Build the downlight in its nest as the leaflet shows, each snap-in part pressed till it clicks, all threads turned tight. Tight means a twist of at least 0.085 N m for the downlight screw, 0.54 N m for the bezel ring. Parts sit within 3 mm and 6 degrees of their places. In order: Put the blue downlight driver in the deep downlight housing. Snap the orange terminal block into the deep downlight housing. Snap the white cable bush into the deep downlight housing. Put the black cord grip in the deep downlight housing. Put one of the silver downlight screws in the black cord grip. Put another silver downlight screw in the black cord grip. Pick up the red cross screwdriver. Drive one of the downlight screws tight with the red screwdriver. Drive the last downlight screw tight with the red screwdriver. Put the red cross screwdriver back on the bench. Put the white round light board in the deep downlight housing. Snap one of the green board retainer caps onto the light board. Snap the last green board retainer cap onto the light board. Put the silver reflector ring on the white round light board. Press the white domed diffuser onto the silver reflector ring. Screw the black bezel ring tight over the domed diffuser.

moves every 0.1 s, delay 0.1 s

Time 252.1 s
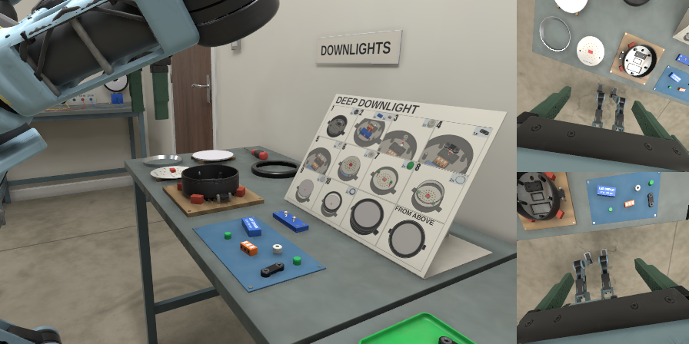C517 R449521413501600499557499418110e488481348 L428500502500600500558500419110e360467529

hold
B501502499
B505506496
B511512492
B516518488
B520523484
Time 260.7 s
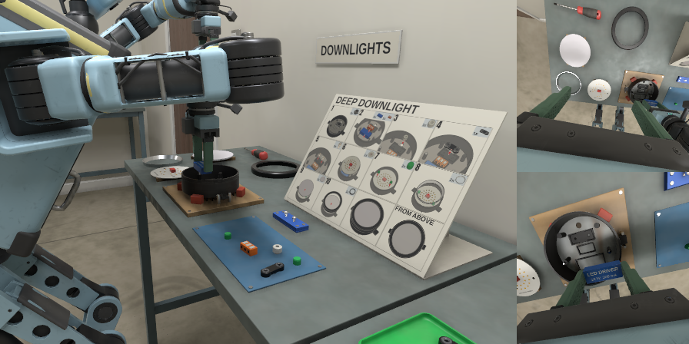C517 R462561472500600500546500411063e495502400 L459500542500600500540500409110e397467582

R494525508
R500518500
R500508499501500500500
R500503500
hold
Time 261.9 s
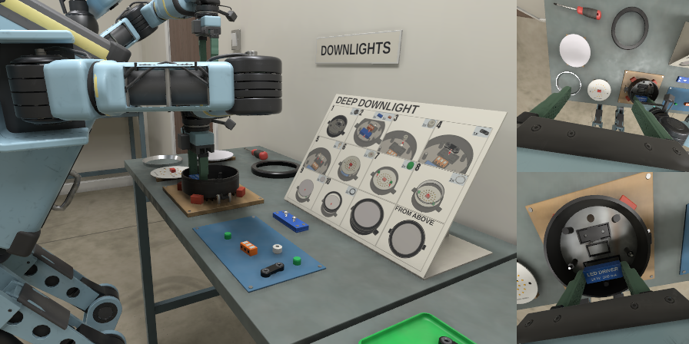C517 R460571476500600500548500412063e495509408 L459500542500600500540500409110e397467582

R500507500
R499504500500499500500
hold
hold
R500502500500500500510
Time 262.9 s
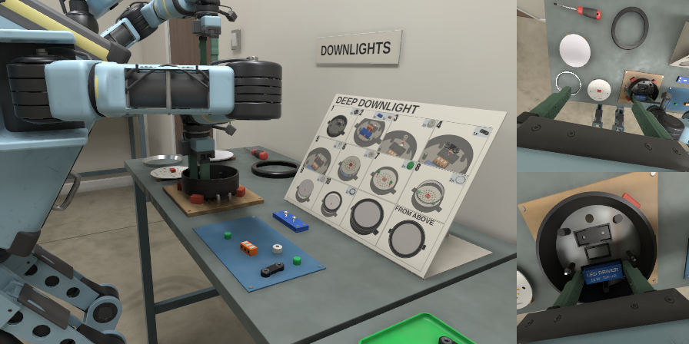C517 R460575476500600500548499412070e495511409 L459500542500600500540500409110e397467582

R503471494500500500476
R509467482500499500500e499480477
R515475469e498485460
R519489458500498500500e495495447
R522499452500498500500e490501441
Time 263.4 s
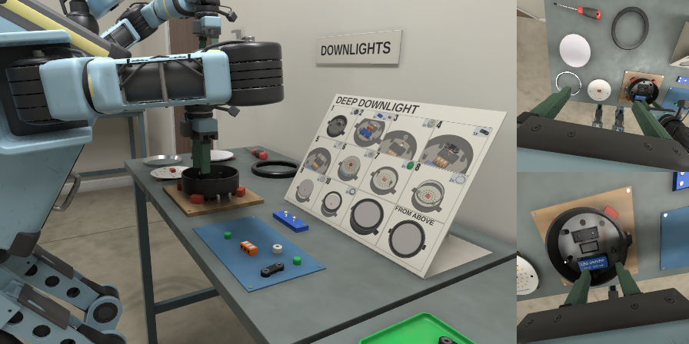C517 R464561469500600500549500413046e495503399 L459500542500600500540500409110e397467582

R523504450500498500500e485505439
R523505451499498500500e481507441
R522505451499498500500e476505444
R523504451499497500500
R522506450499497500500
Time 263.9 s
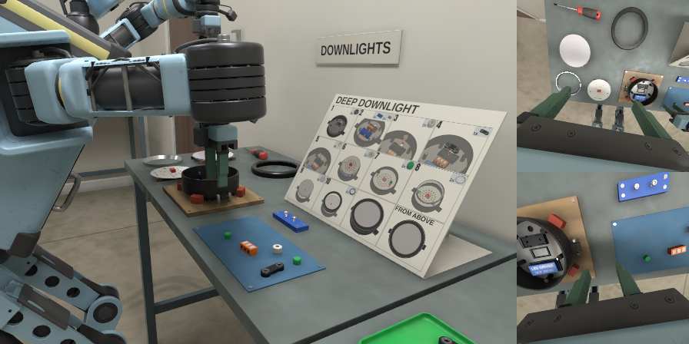C517 R476562443500600501553501415046e486505366 L459500542500600500540500409110e397467582

R522506451
R522505451499498499500
R523507451499497499500
R522511452
R518516460499498500500
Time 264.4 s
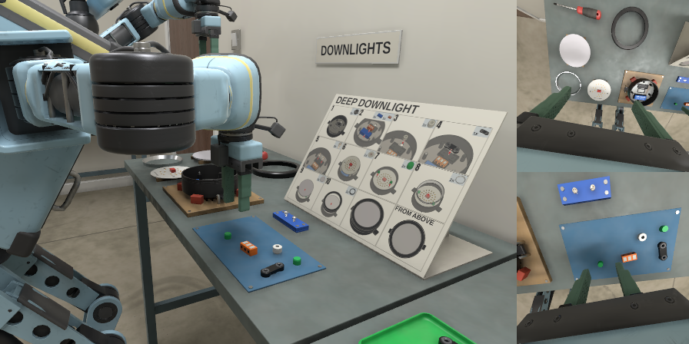C517 R488566416500600500557500418046e467510342 L459500542500600500540500409110e397467582

R512520473
R506518486
R502511495
R501504500
hold
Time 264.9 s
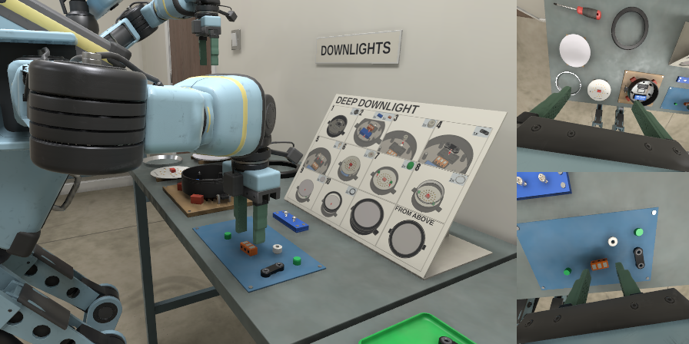C517 R494574404500600500558500419046e459512336 L459500542500600500540500409110e397467582

R500501500
hold
hold
hold
R499505503 L500512501
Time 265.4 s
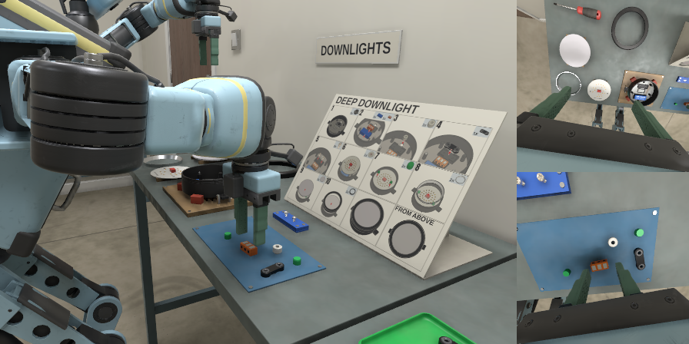C517 R494575404500600500558500419046e459512336 L459500542500600500540500409110e397467582

R497510505 L499526502
R497513504 L498538506
R499512502 L496545509e493519515
R500508500 L493548514e488520517
R500503500501501500460 L491546520
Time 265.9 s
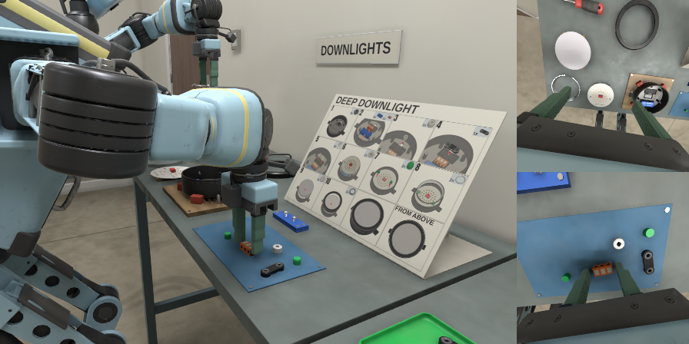C517 R493580405500600499558500418046e460513337 L458518545500600500540500409110e396474587

R500501500500501500460 L489542526
R500498500500500500460 L488538529
R500487501 L489529527
R499475505 L490520521
R495468517500501500500e512490508 L494510511
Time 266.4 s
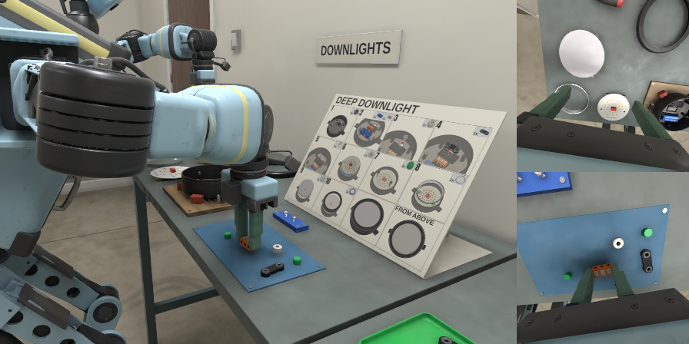C517 R493576405500600500557500418033e460513336 L452538559500600500541500409110e386486596

R490468531e522489517 L498503504
R487475543500502500500 Le500497499
R484486549
R483492551500502500500
R482494552501503501500
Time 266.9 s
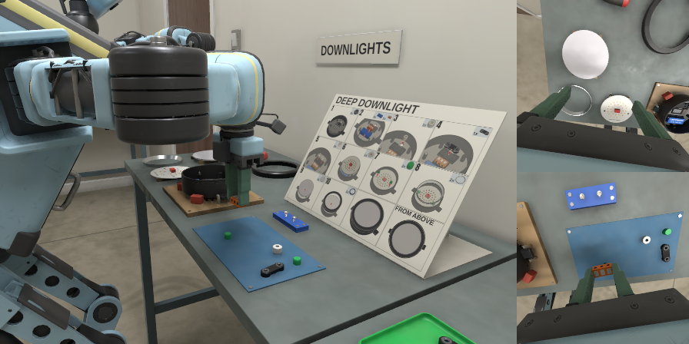C517 R486564425500600499555499417033e473508347 L451539560500600500541500409110e384488597

R482494552501503501500
R483495552501502500500e529491550
R483495552501502500500
R483494552501502500500
R483495552501502500500
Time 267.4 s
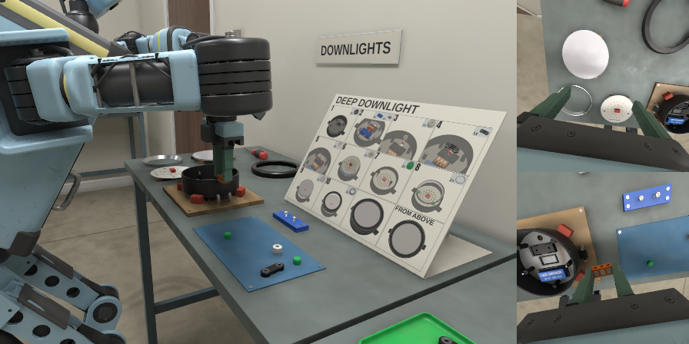C517 R477561453500600500551500414033e490504375 L451539560500600500541500409110e384487597

R483496551500502500500e512496557
R483502550500502501500e507497557
R484510546501502500500e503501551
R490520529501502500500
R496525511
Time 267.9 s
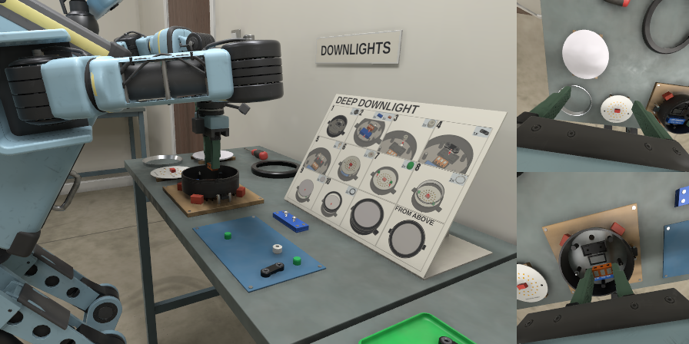C517 R468562479500600500548499412033e495503406 L451539560500600500541500409110e384488597

R500519501
R500509499
L500500500
R500501500
hold
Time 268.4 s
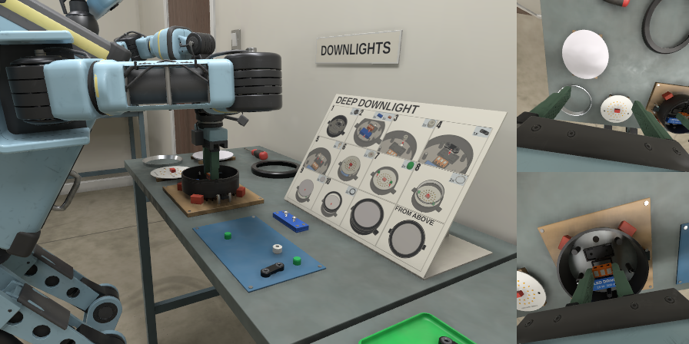C517 R467569480500600500547500412033e495507409 L451539560500600500541500409110e384488597

hold
hold
R499505500
R498510500
R499512500
R500511500
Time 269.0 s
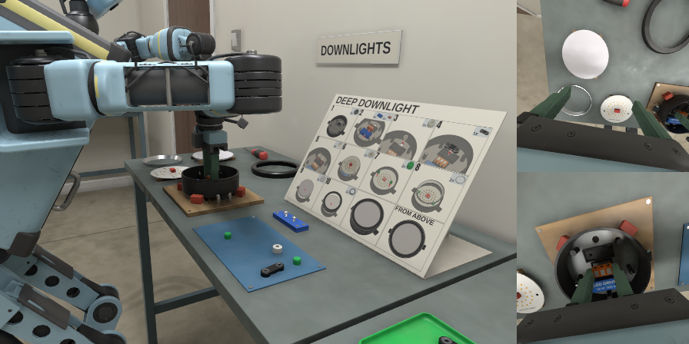C517 R467571480500600500547500412033e495509409 L451539560500600500541500409110e384488597

R500510500
R500510500
R500514499
R500517499
R500517499
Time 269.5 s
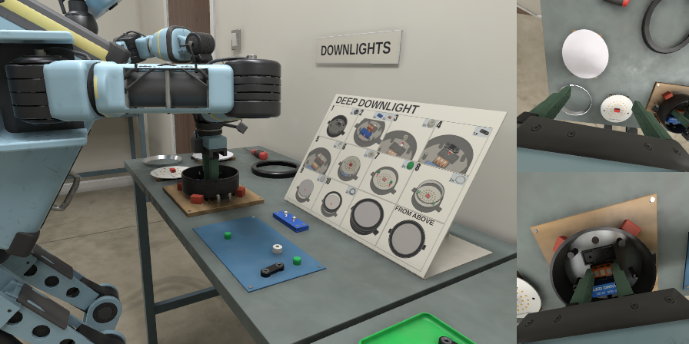C517 R467574481501600500547500412033e495510409 L451539560500600500541500409110e384488597

hold
R500513499
R500509499
R500505499
R500502499
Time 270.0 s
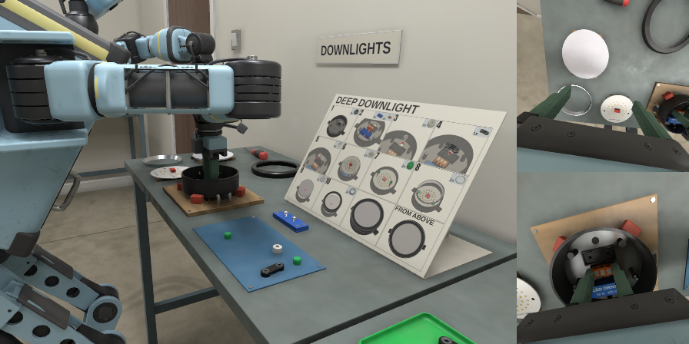C517 R467574481501600500547500412033e495511409 L451539560500600500541500409110e384488597

R500500499
R500498499
R500497500
R500497500
hold
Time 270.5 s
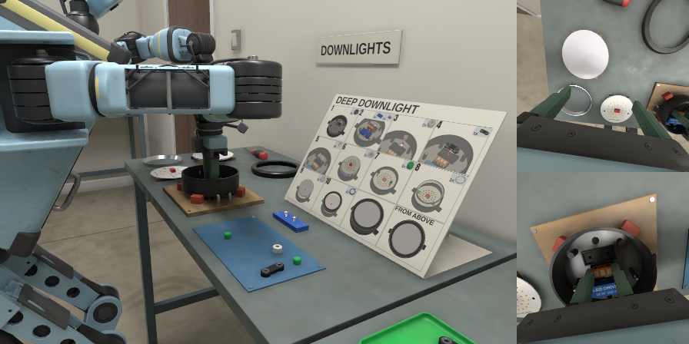C517 R467574480500600500547500412033e495511409 L451539560500600500541500409110e384488597

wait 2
R500501500
R500503500500499500510
R500503500500499500507
R500501500500500500500
hold
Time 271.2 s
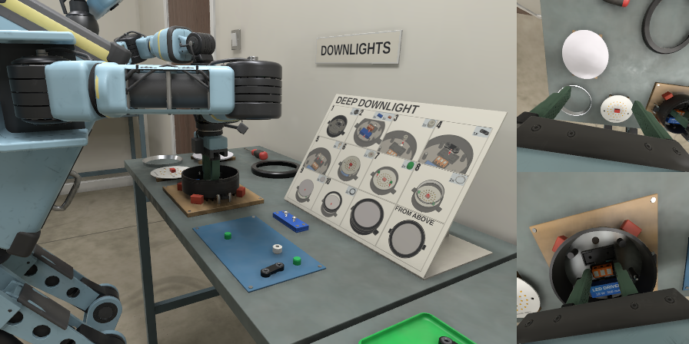C517 R467574480500600500548500412040e495511409 L451539560500600500541500409110e384488597

R499498500
R500489500
R501478498500501500490
R505470490500504500500e500479485
R511469479500507500500
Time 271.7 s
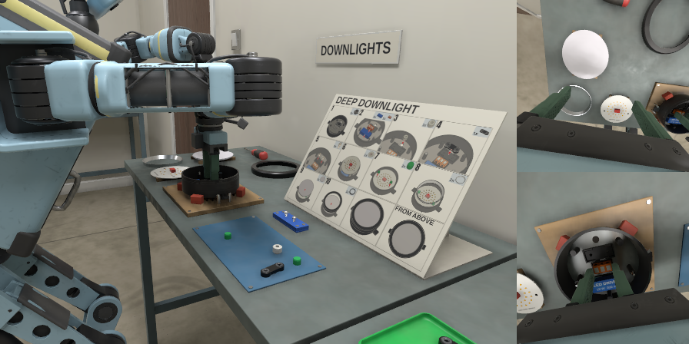C517 R467569480500600500547500412030e495508409 L451539560500600500541500409110e384488597

R518480467500510500500
R521493458500513500500
R523501454499515500500
R523504454499515500500
R523505454499515500500e485504451
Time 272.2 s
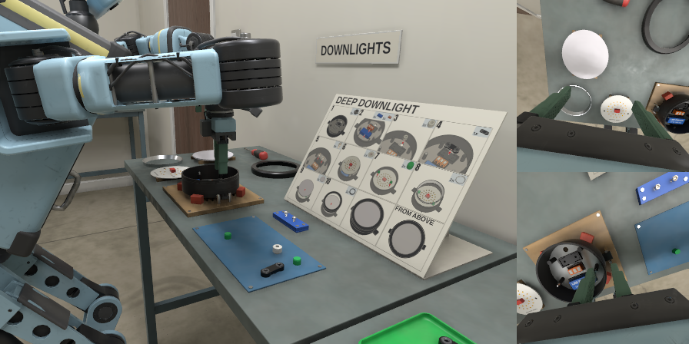C517 R477561462500600500528500404030e493504387 L451539560500600500541500409110e384488597

R523505454500515500500e481503452
R523505455500515500500e479504455
R523505454499515500500e477505458
R523504454499514500500e475505460
R523503455500514499500e473503463
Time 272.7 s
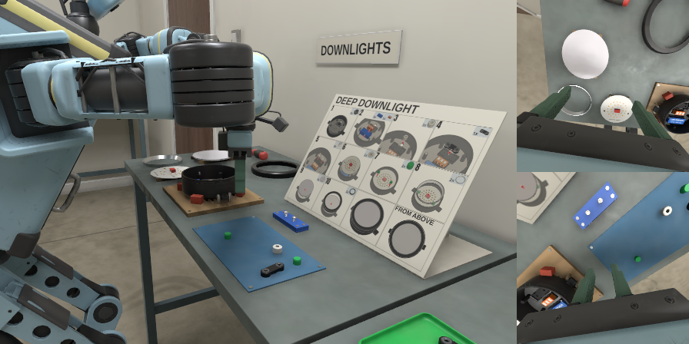C517 R489564437500600500500500400030e483506361 L451539560500600500541500409110e384488597

R522505454499515500500
R522506454499515500500
R522510455499515500500
R521513459500513499500
R515517470500509500500
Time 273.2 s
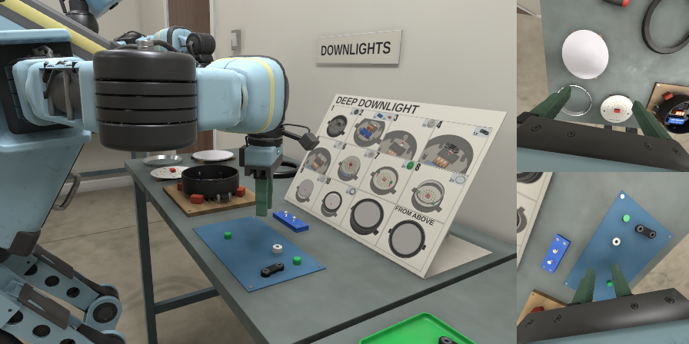C517 R501567413500600500473500404030e469509343 L451539560500600500541500409110e384487597

R508519482499505500500
R503515493499503500500
R501507499
R500503500
hold
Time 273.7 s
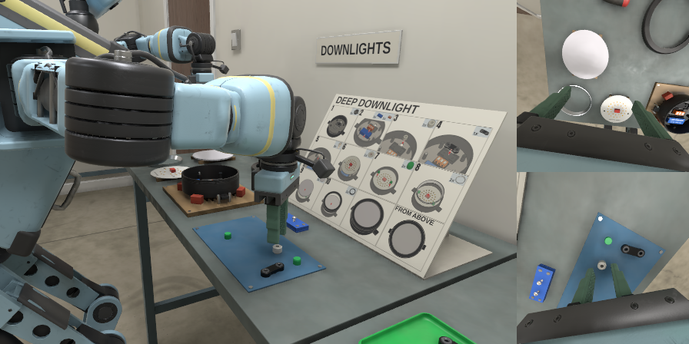C517 R506574404500600500463500407030e464511340 L451539560500600500541500409110e384487597

hold
hold
hold
R501505501
R501510502
R500513501
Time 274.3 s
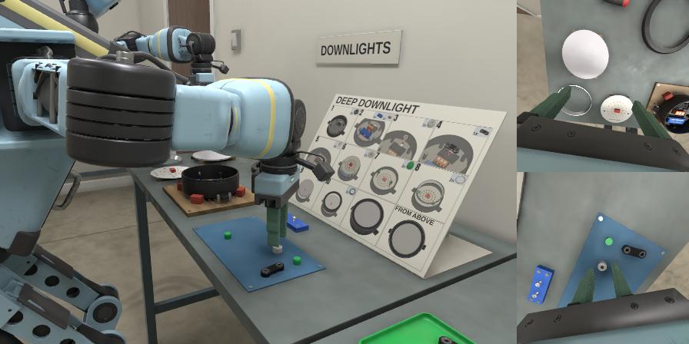C517 R506576404500600500463500407030e465511340 L451539560500600500541500409110e384487597

R500512500
R500507500
R500503500
hold
R500500500500500500470
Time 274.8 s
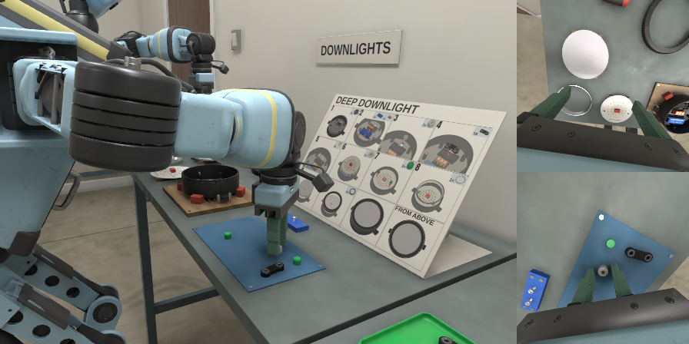C517 R506580404500600500463500407030e465512340 L451539560500600500541500409110e384487597

hold
hold
hold
R499494501
R499482502500499500500
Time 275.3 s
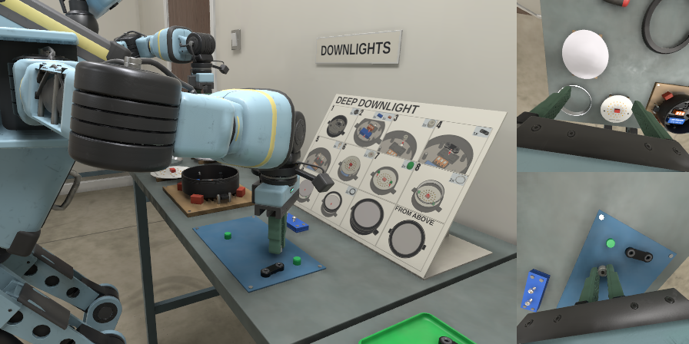C517 R506580404500600500463500407015e465512341 L451539560500600500541500409110e384487597

R497472510500497500500
R493467523500493500500e512490510
R489471536500489500500e519490517
R486481545500487500500e525492524
R484490549500486500500e529493532
